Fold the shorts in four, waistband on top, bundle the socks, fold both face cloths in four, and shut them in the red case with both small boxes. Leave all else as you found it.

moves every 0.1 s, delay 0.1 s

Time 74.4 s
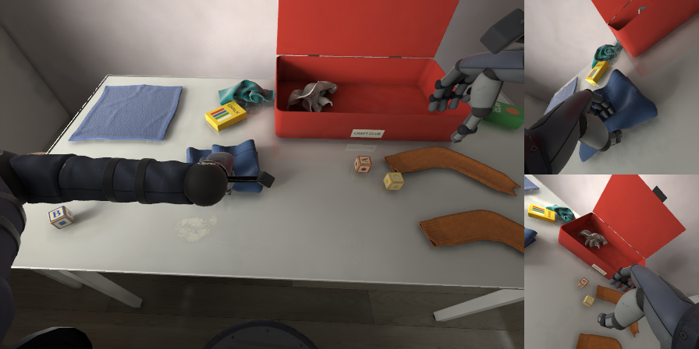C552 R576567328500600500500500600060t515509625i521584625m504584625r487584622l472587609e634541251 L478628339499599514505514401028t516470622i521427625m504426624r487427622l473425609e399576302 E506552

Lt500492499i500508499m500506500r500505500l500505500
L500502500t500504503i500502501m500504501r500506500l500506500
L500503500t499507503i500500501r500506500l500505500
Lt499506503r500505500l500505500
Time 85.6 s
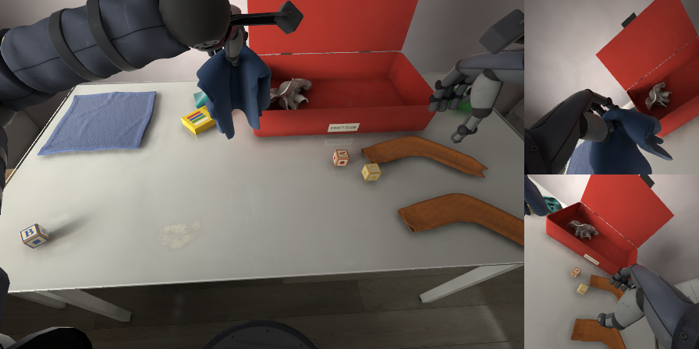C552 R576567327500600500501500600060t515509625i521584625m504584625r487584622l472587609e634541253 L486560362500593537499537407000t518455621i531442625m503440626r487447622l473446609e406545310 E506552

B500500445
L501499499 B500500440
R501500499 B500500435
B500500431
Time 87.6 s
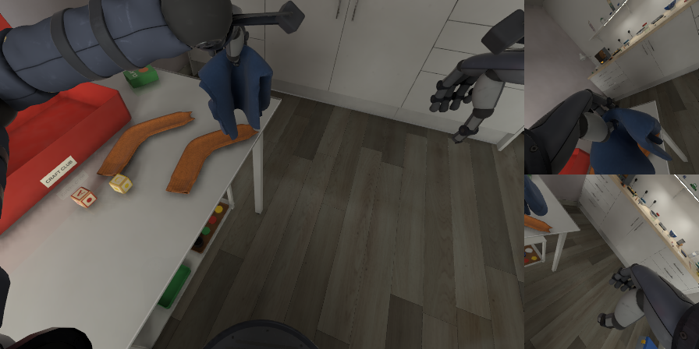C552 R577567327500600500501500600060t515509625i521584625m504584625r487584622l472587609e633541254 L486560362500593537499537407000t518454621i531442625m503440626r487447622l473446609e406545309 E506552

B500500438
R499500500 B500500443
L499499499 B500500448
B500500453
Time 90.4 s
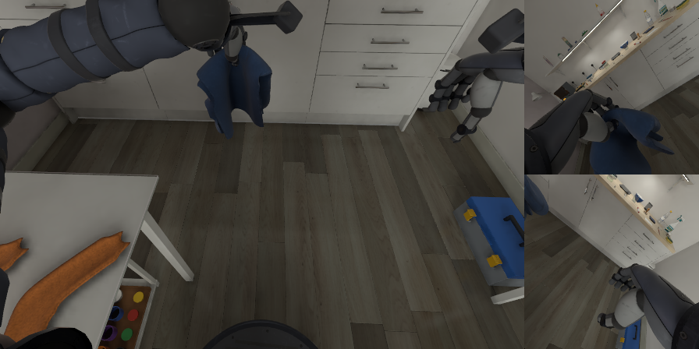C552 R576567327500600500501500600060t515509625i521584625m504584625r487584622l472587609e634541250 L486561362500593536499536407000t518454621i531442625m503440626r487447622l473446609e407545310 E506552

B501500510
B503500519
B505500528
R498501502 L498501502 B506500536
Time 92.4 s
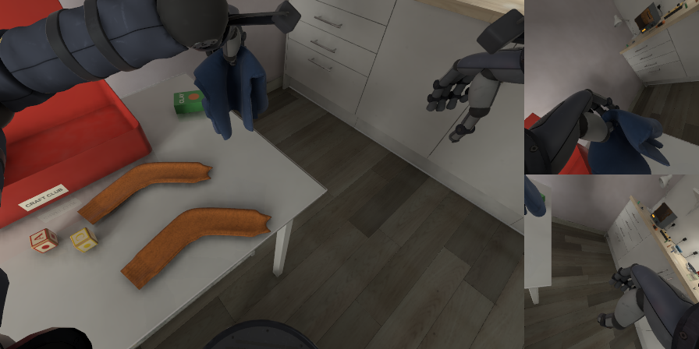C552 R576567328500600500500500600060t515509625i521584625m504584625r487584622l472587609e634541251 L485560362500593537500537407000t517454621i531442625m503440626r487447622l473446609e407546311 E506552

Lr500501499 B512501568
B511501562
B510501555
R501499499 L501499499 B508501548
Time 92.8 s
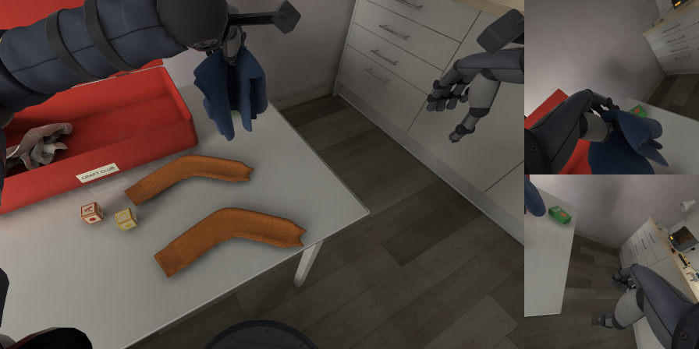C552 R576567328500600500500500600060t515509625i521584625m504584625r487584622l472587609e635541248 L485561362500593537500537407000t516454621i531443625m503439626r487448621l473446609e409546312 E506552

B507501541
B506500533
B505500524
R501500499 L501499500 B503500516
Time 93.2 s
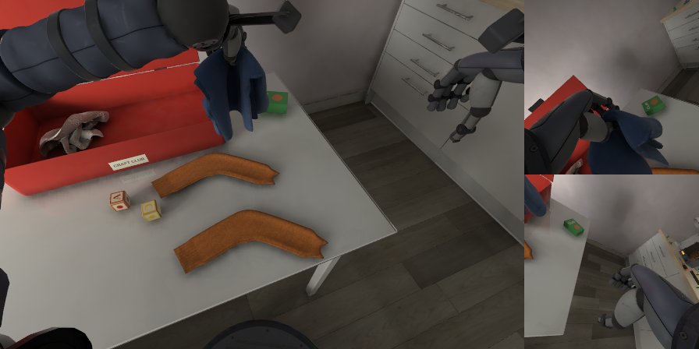C552 R576567328500600500500500600060t515509625i521584625m504584625r487584622l472587609e635541250 L485560362500593537500537407000t516454621i531443625m503439626r487448621l473446609e408545312 E506552

R502500499 L502499500
hold
hold
hold
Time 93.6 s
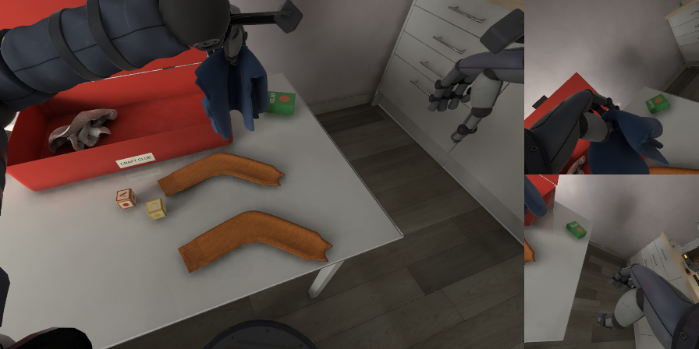C552 R576567328500600500500500600060t515509625i521584625m504584625r487584622l472587609e634541251 L486560362500593537500537407000t516454621i531443625m503439626r487448621l473446609e408545311 E506552

hold
hold
hold
E506498
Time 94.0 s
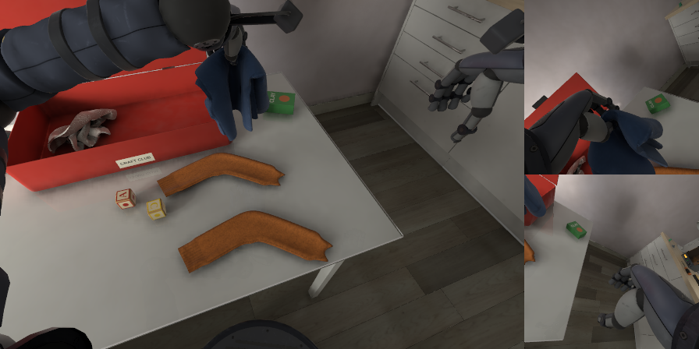C552 R576567328500600500500500600060t515509625i521584625m504584625r487584622l472587609e634541251 L486560362500593537500537407000t516454621i531443625m503439626r487448621l473446609e408545311 E506552

E517494
E527491
E524492
hold
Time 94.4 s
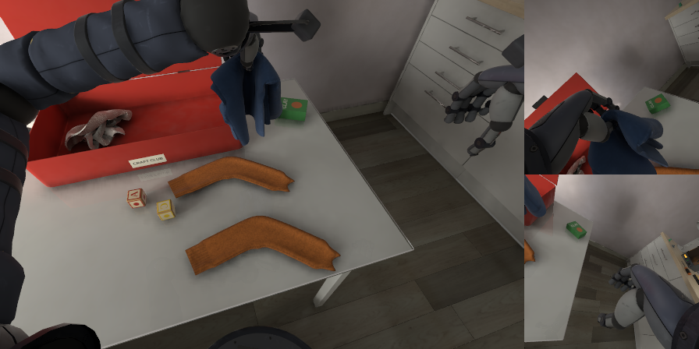C551 R583567322500600500507500600060t515509625i521584625m504584625r487584622l472587609e636541241 L495561363502593536493537407000t516454621i531443625m503439626r487448621l473446609e414546317 E510551

hold
hold
hold
hold
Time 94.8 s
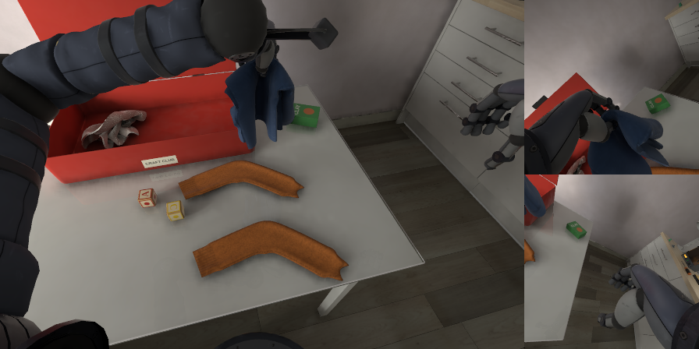C550 R587567318500600500511500599060t515509625i521584625m504584625r487584622l472587609e636542236 L500561363504593536490537407000t516454621i531443625m503439626r487448621l473446609e417546320 E512550

hold
hold
hold
hold
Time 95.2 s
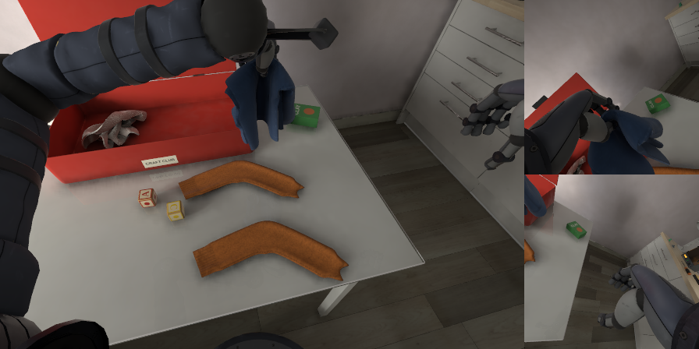C550 R587567318500600500511500599060t515509625i521584625m504584625r487584622l472587609e636542236 L500561363504593536490537407000t516454621i531443625m503439626r487448621l473446609e417546320 E512550

hold
hold
hold
hold
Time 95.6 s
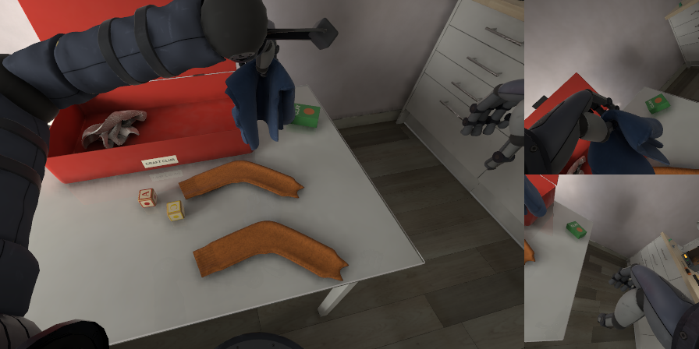C550 R587567318500600500511500599060t515509625i521584625m504584625r487584622l472587609e636542236 L500561363504593536490537407000t516454621i531443625m503439626r487448621l473446609e417546320 E512550

hold
hold
hold
hold
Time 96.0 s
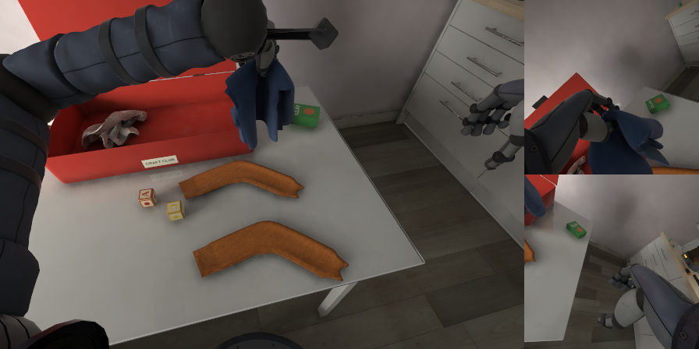C550 R587567318500600500511500599060t515509625i521584625m504584625r487584622l472587609e636542236 L500561363504593536490537407000t516454621i531443625m503439626r487448621l473446609e417546320 E512550

hold
hold
hold
hold
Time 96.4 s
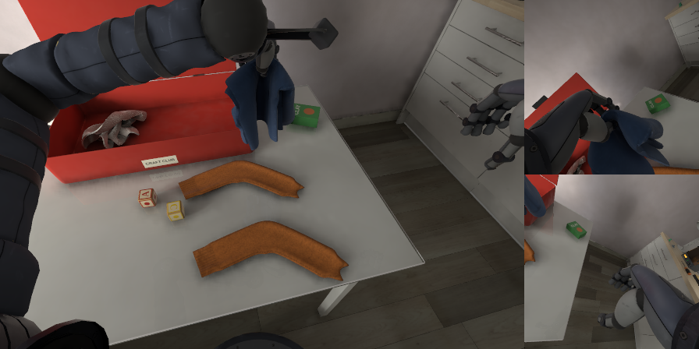C550 R587567318500600500511500599060t515509625i521584625m504584625r487584622l472587609e636542236 L500561363504593536490537407000t516454621i531443625m503439626r487448621l473446609e417546320 E512550

hold
hold
hold
hold
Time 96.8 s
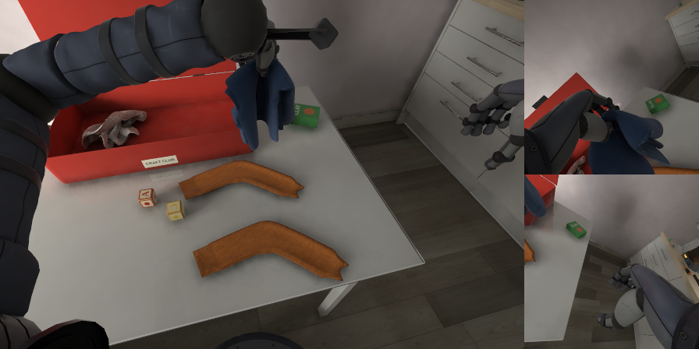C550 R587567318500600500511500599060t515509625i521584625m504584625r487584622l472587609e636542236 L500561363504593536490537407000t516454621i531443625m503439626r487448621l473446609e417546320 E512550

hold
L498499504501501500500
L496499509501503500500
L494499514502505499500
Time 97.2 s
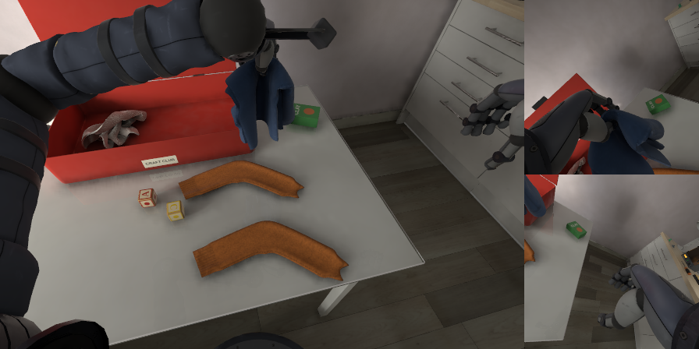C550 R587567318500600500511500599060t515509625i521584625m504584625r487584622l472587609e636542236 L500561364504593537489537408000t516454621i531443625m503439626r487448621l473446609e417546320 E512550

L492499518503506499500
L490499523503507499500
L489498528504509498500
L487498532505511498500
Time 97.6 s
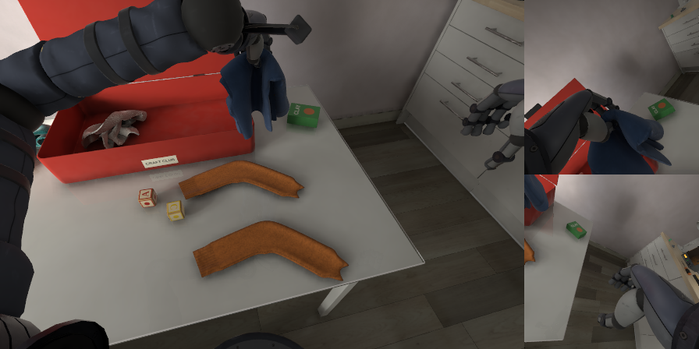C550 R587567318500600500511500599060t515509625i521584625m504584625r487584622l472587609e636542236 L497561371508592539482540410000t516453621i531443625m503439626r487448621l473446609e411549318 E512550

L485499534505512498500
L484499533506513497500e480505489
L485500531506513497500
L486499528506513497500
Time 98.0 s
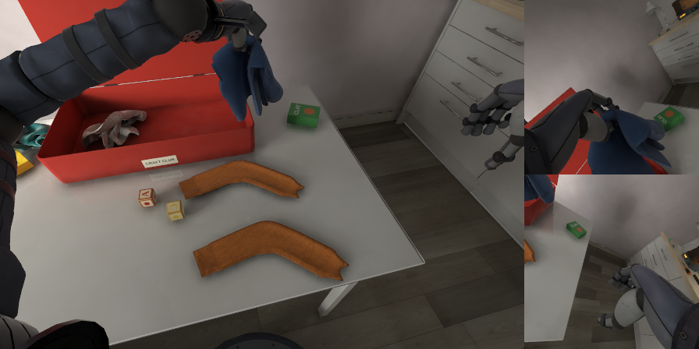C550 R587567318500600500511500599060t515509625i521584625m504584625r487584622l472587609e636542236 L492560385518588544469547418000t516453621i531443625m503439626r487448621l473446609e403552314 E512550

L487500526506513498500
L487500522506513498500
L487501518505513497500
L487501515504513496500
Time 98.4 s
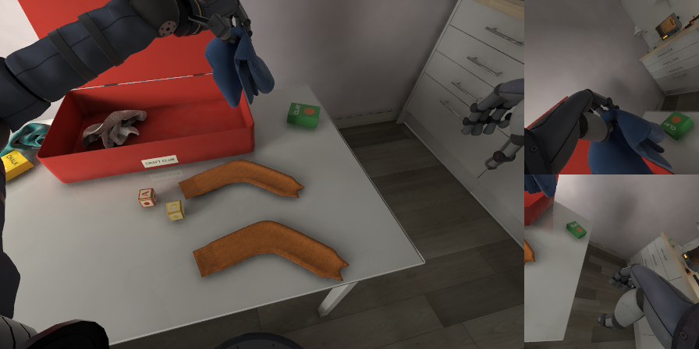C550 R587567318500600500511500599060t515509625i521584625m504584625r487584622l472587609e636542236 L486560397531583546454555431000t516453621i531442625m503439626r487448621l473446609e399553311 E512550

L488501514504513496500
L488502514504512496500
L488503514504512495500
L489505513503513495500
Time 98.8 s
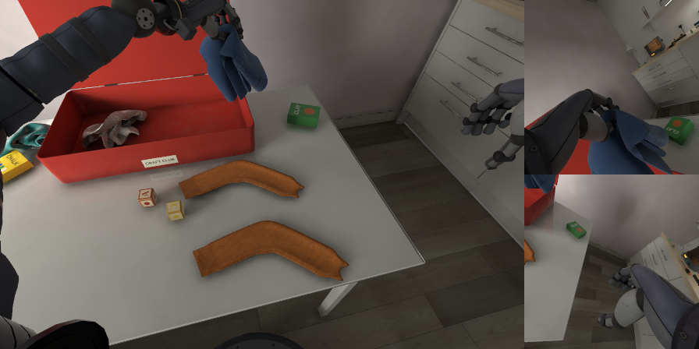C550 R587567318500600500511500599060t515509625i521584625m504584625r487584622l472587609e636542236 L481561404544579544446562443000t516453621i531442625m503439626r487448621l473446609e397555309 E512550

L489506511503514496500
L490507510504514496500
L490508509504513495500
L490510508504513495500
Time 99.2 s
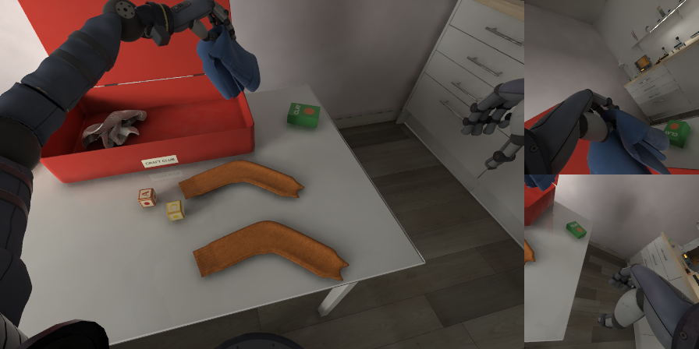C550 R587567318500600500511500599060t515509625i521584625m504584625r487584622l472587609e636542236 L477563409557573538441568457000t516453621i531442625m503439626r487448621l473446609e402564312 E512550

L491510507504513496500
L492509505504512497500
L493508503503510497500
L494507502502508497500
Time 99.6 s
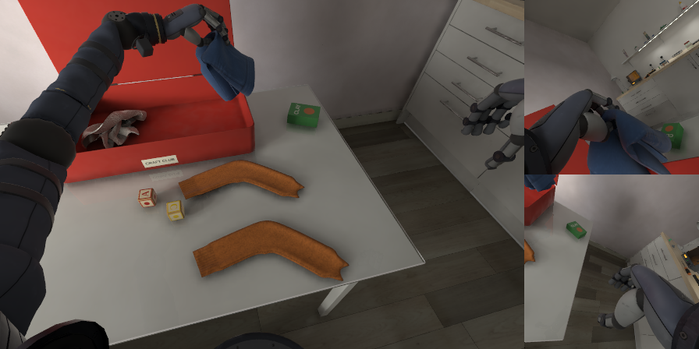C550 R587567318500600500511500599060t515509625i521584625m504584625r487584622l472587609e636542236 L473567411567567530439574471000t516453621i531442625m503439626r487448621l473446609e412569316 E512550

L496506501502507498500
L497503501501506499500
L498502500501504499500
L499501499
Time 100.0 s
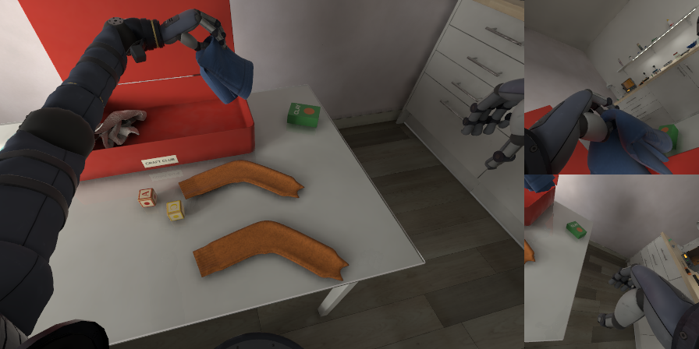C550 R587567318500600500511500599060t515509625i521584625m504584625r487584622l472587609e636542236 L472570412572565525439576478000t516453621i531442625m503439626r487448621l473446609e419566319 E512550

hold
hold
hold
hold
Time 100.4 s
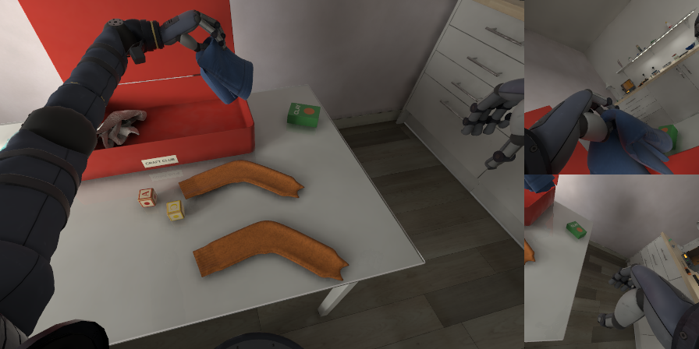C550 R587567318500600500511500599060t515509625i521584625m504584625r487584622l472587609e636542236 L471570411573564525439577479000t516453621i531442625m503439626r487448621l473446609e420566320 E512550

hold
hold
hold
hold
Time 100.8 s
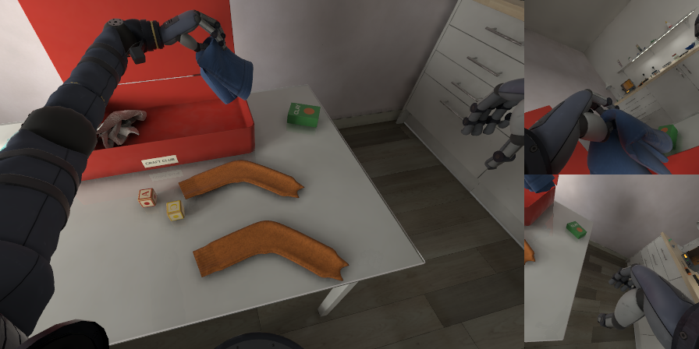C550 R587567318500600500511500599060t515509625i521584625m504584625r487584622l472587609e636542236 L471570411572564525439577479000t516453621i531442625m503439626r487448621l473446609e420566320 E512550

hold
hold
hold
hold
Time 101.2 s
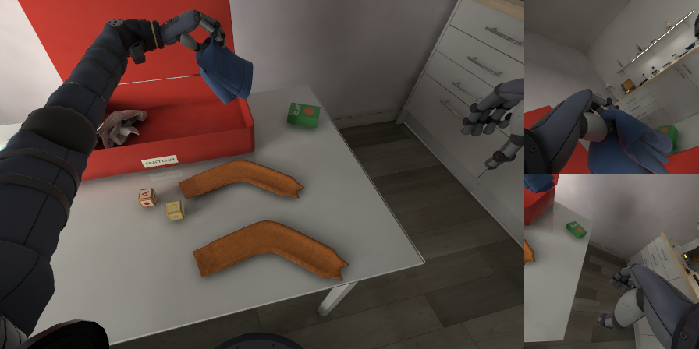C550 R587567318500600500511500599060t515509625i521584625m504584625r487584622l472587609e636542236 L471570411572564525439577479000t516453621i531442625m503439626r487448621l473446609e420566320 E512550

hold
hold
hold
hold
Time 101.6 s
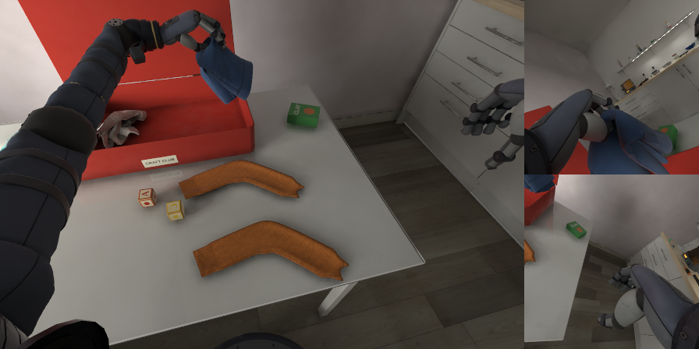C550 R587567318500600500511500599060t515509625i521584625m504584625r487584622l472587609e636542236 L471570411572564525439577479000t516453621i531442625m503439626r487448621l473446609e420566320 E512550

hold
hold
hold
hold
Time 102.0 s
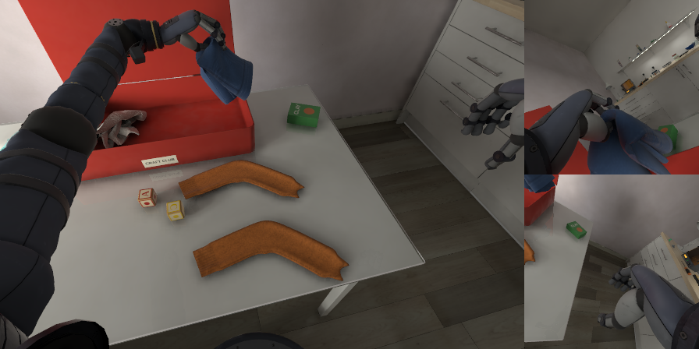C550 R587567318500600500511500599060t515509625i521584625m504584625r487584622l472587609e636542236 L471570411572564525439577479000t516453621i531442625m503439626r487448621l473446609e420566320 E512550

hold
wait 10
L498501498
L497503497
L495506495
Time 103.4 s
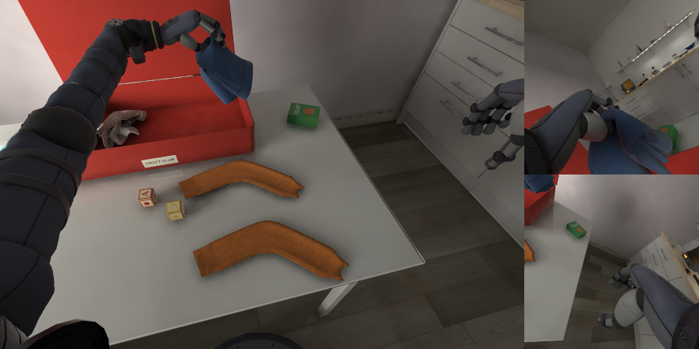C550 R587567318500600500511500599060t515509625i521584625m504584625r487584622l472587609e636542236 L471570411572564525439577479000t516453621i531442625m503439626r487448621l473446609e420566320 E512550

L495507494500500501500
L493510492500499501500
L492512491500499501500
L491516491499498501500e482512488
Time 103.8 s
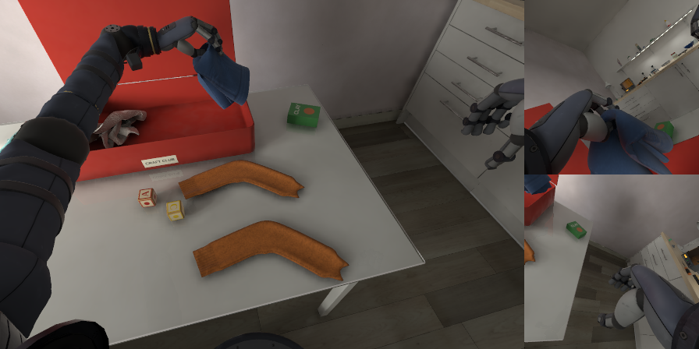C550 R587567318500600500511500599060t515509625i521584625m504584625r487584622l472587609e636542236 L469574409572565526439576479000t516453621i531442625m503439626r487448621l473446609e415570317 E512550

L491518492e483509487
L491520492500499501500e487510490
L493520494500499502500
L495519496499499502500
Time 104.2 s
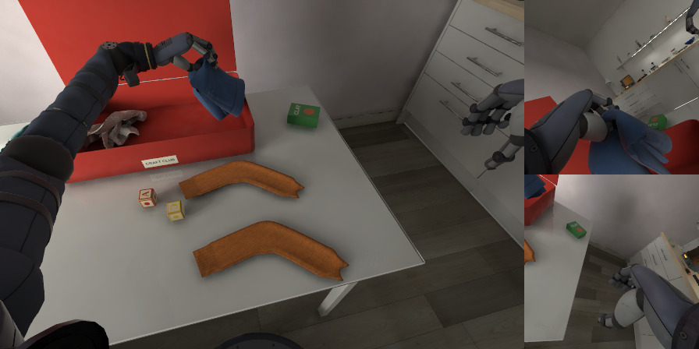C550 R587567318500600500511500599060t515509625i521584625m504584625r487584622l472587609e636542236 L465582406570566527438575476000t516453621i531442625m503439626r487448621l473446609e408575313 E512550

L495520498499499503500
L496522499498500504500
L497522499498500504500
L498522499498500504500
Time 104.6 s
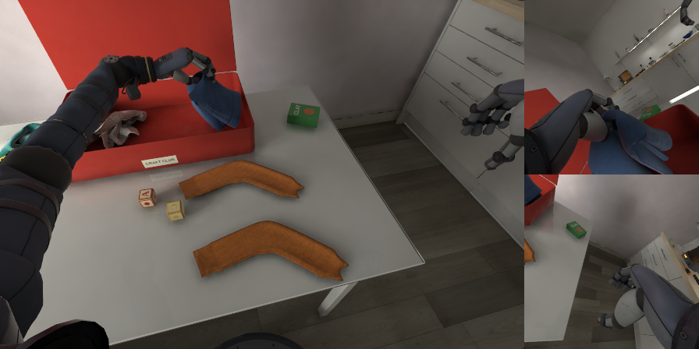C550 R587567318500600500511500599060t515509625i521584625m504584625r487584622l472587609e636542236 L463591405567570527435572474000t516453621i531442625m503439626r487448621l473446609e407578311 E512550

L497522499499500505500
L495521499498500506500
L494520498498500506500
L492519498498500506500
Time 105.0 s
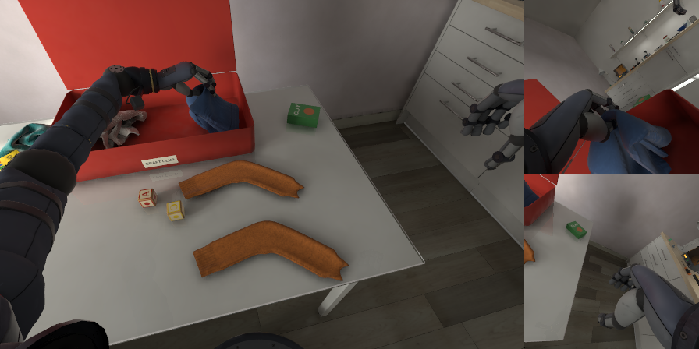C550 R587567318500600500511500599060t515509625i521584625m504584625r487584622l472587609e636542236 L461600404562575525431566472000t516453621i531442625m503439626r487448621l473446609e408580311 E512550

L490519497498501506500
L489516497498501505500
L490514498498500505500
L491511498498500504500
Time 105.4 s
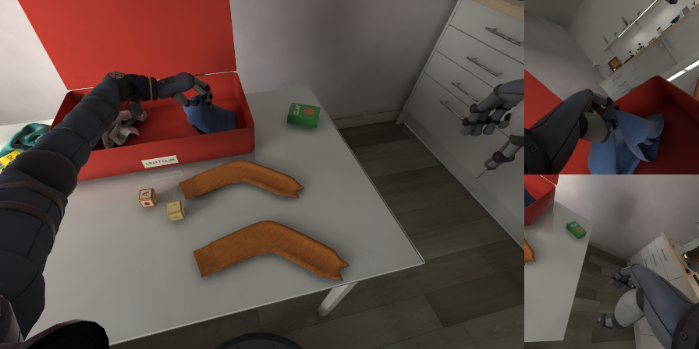C550 R587567318500600500511500599060t515509625i521584625m504584625r487584622l472587609e636542236 L458608403556580522426560471000t516453621i531442625m503439626r487448621l473446609e408580311 E512550

L492509498498500504500
L494506498499500503500
L495504499
L497502499500500501500
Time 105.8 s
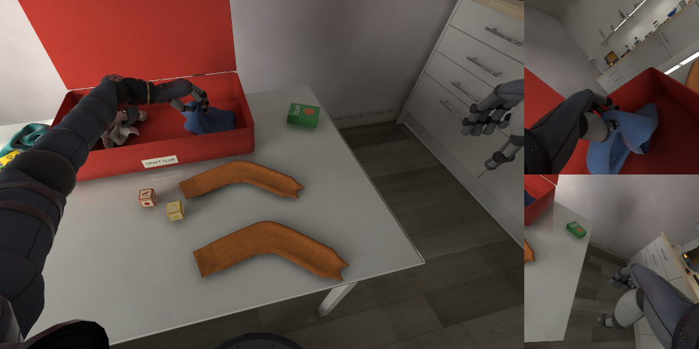C550 R587567318500600500511500599060t515509625i521584625m504584625r487584622l472587609e636542236 L454613402551584520422555469000t516453621i531442625m503439626r487448621l473446609e408580310 E512550

L499501500
hold
hold
hold
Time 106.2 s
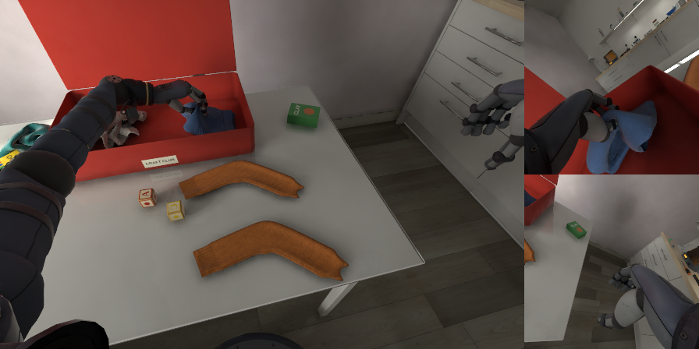C550 R587567318500600500511500599060t515509625i521584625m504584625r487584622l472587609e636542236 L453613402550584520422554469000t516453621i531442625m503439626r487448621l473446609e408580310 E512550

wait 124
L502495500
L503489500500500499500e495494498
L503483499501499498500
L504479498501498497500
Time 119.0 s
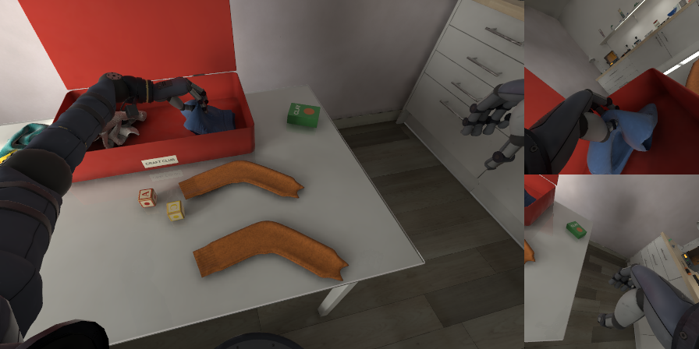C550 R587567318500600500511500599060t515509625i521584625m504584625r487584622l472587609e636542236 L454610402551584521423555469000t516453621i531442625m503439626r487448621l473446609e407579310 E512550

L505474497501498497500
L505469497501498497500
L503464495501497497500
L502461493501495497500
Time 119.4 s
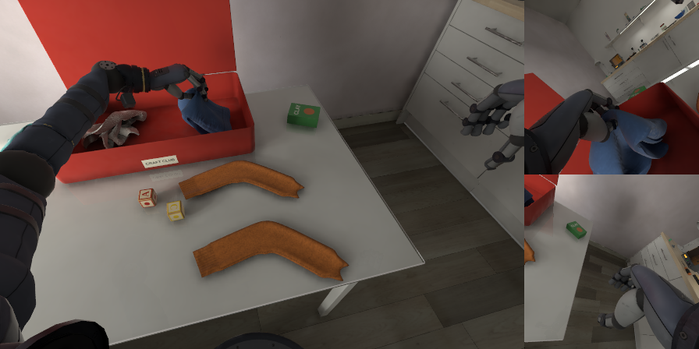C550 R587568318500600500511500599060t515509625i521584625m504584625r487584622l472587609e636542236 L456599401554581524426559467000t516453621i531442625m503439626r487448621l473446609e402577308 E512550

L500458489499492501500e473482485
L498456484496489505500e469473483
L495456479495487507500e468468480
L493459476495487507500
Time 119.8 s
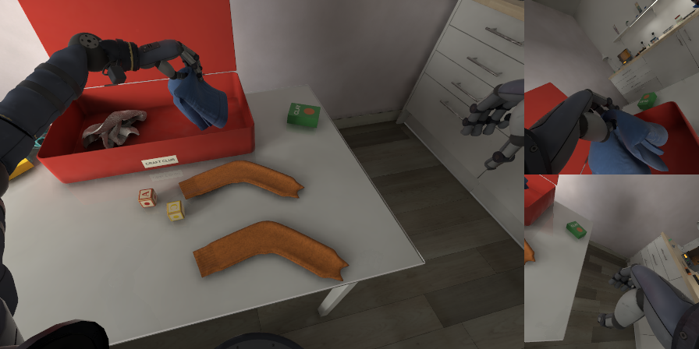C550 R587567318500600500511500599060t515509625i521584625m504584625r487584622l472587609e636542236 L455581396547584528429555456000t516453621i531443625m503439626r487448621l473446609e391570302 E512550

L491465474495487506500
L490472473495487506500
L489483473494487506500
L489492473493487505500
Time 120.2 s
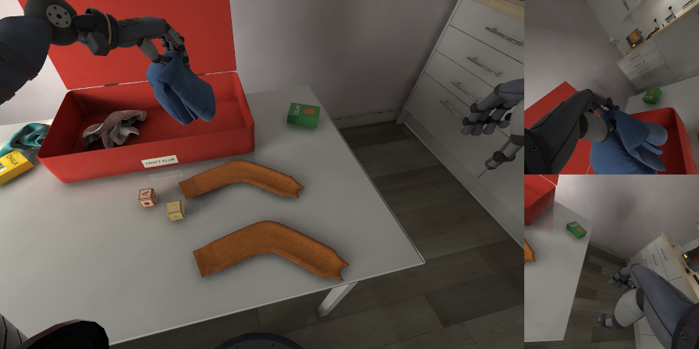C550 R587567318500600500511500599060t515509625i521584625m504584625r487584622l472587609e636542236 L451568385533590530435545439000t516453621i531443625m503439626r487448621l473446609e380558293 E512550

L487498472493486503500l500501500
L484499470493486502500
L481499469493486502500
L480499468493486503500m502516493
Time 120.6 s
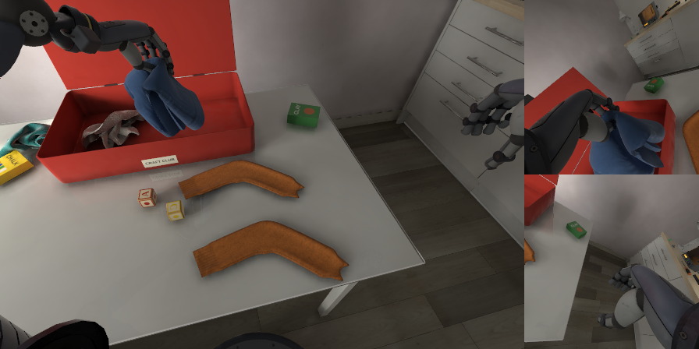C550 R587567318500600500511500599060t515509625i521584625m504584625r487584622l472587609e636542236 L444567373523594527447535423000t516453621i531443625m503439626r487448621l473446609e373554283 E512550

L479499467492486503500
L478499466492487503500
L476498465492487502500
L476499464493486502500
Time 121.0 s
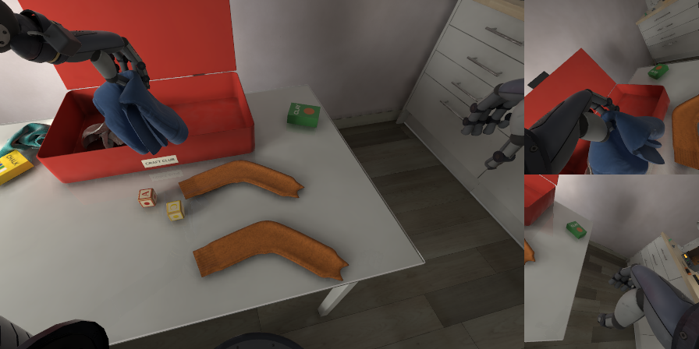C550 R587567318500600500511500599060t515509625i521584625m504584625r487584622l472587609e636542236 L436567360515597521461526412000t516453621i531443625m504439627r487448621l473447609e368551271 E512550

L476499464493486503500
L476499464492487503500
L476499465492487503500
L477499466492486503500
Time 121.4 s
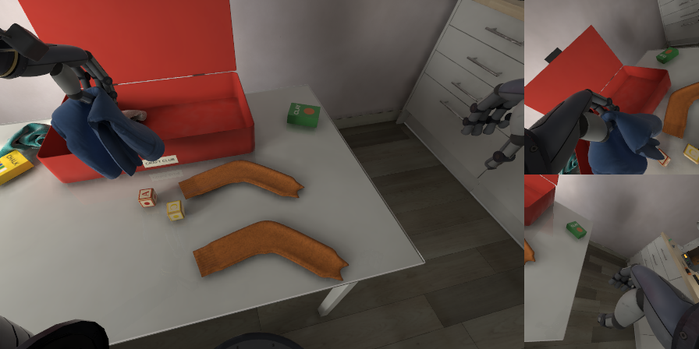C550 R587567318500600500511500599060t515509625i521584625m504584625r487584622l472587609e636542236 L424567343507599512481514403000t515453621i531443625m504438627r487448621l473447609e364548258 E512550

L479499466493486503500e497499477
L480500466493486503500r500501500e499500479
L482500468492487502500e499500481
L483501469491487501500e500499483
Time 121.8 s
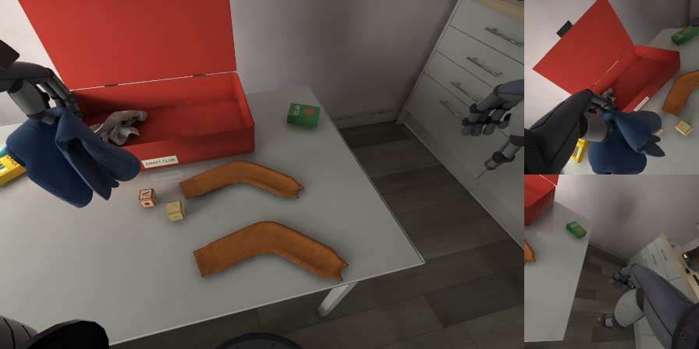C550 R587568318500600500511500599060t515509625i521584625m504584625r487584622l472587609e636542236 L415568328502600504502504400000t515453621i531443625m504438627r487448622l473447609e363548247 E512550

L484504470490488499500e500500481
L485509471489489498500
L486515471489489497500
L487519471489488497500
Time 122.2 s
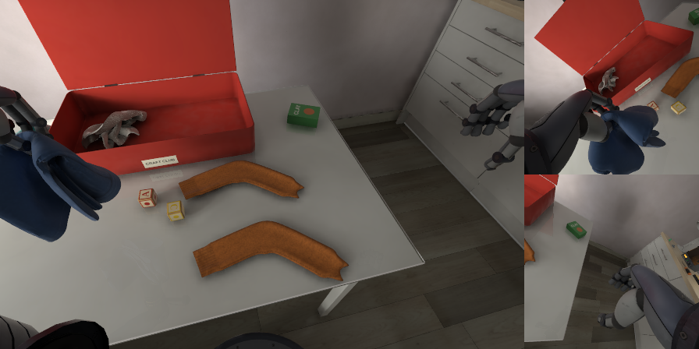C550 R587568318500600500511500599060t515509625i521584625m504584625r487584622l472587609e636542236 L408570315504599490519489402000t515453621i531444625m504438627r487448622l473447609e363548238 E512550

L487523471489488497500
L488525472489489497500
L489525475490490497500
L491523478492492498500
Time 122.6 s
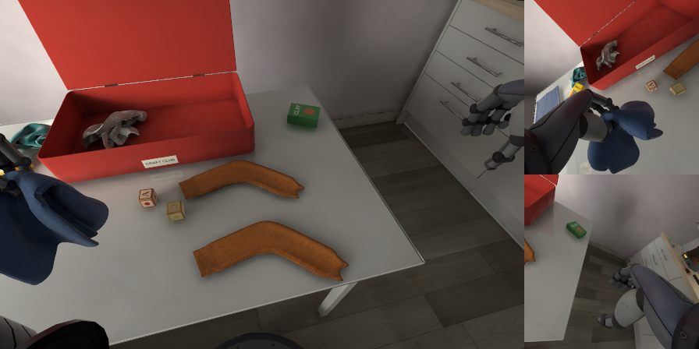C550 R587568318500600500511500599060t515509625i521584625m504584625r487584622l472587609e636542236 L403580302512596476535473410000t515453621i531444625m504438627r487448622l473447609e365546225 E512550

L493520482493493498500e505499485
L495516485494494499500e503501488
L496512489496495499500
L497508492497497499500
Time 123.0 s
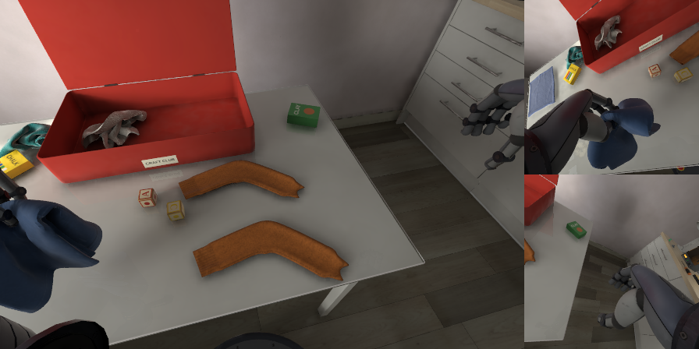C550 R587567318500600500511500599060t515509625i521584625m504584625r487584622l472587609e636542236 L401587295517594469542465416000t515453621i531444625m504438627r487448622l473447609e367545217 E512550

L498504496
L500501499499499500500
hold
hold
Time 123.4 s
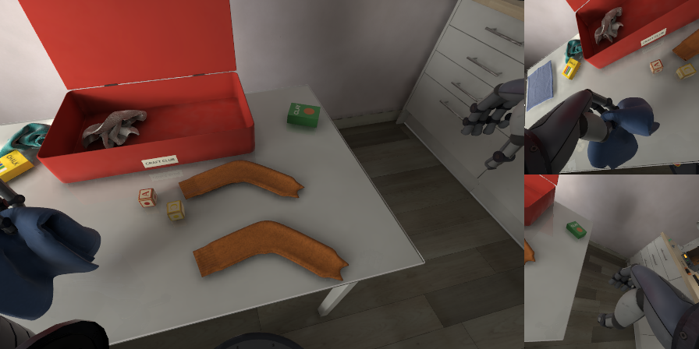C550 R587567318500600500511500599060t515509625i521584625m504584625r487584622l472587609e636542236 L400590293519593467544462419000t515453621i531444625m504438627r487447622l473447609e368545216 E512550

hold
hold
hold
hold
